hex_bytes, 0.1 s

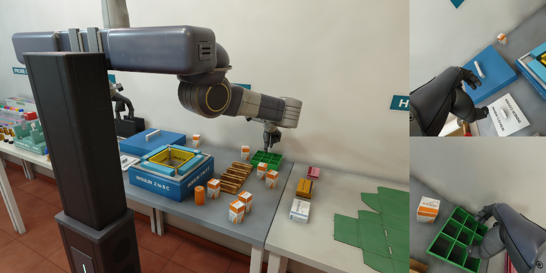R 320 494 1108, 0 100 0, 47 0 88, 57, tips 15 11 124, 24 83 125, 7 83 125, -10 40 66, -22 39 59. L -391 337 1116, 0 100 0, -47 0 -88, 48, tips 15 -15 124, 23 -78 125, 6 -78 125, -10 -40 66, -21 -39 60. Base. Camera 589, 0 36 93, 100 0 0

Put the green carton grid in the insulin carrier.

7FE7FB8C48008008007067FF8218008007D78008017DD7FF8008008008008008008008008008008008007F0800800800800800800800800800800800800800800800800800800
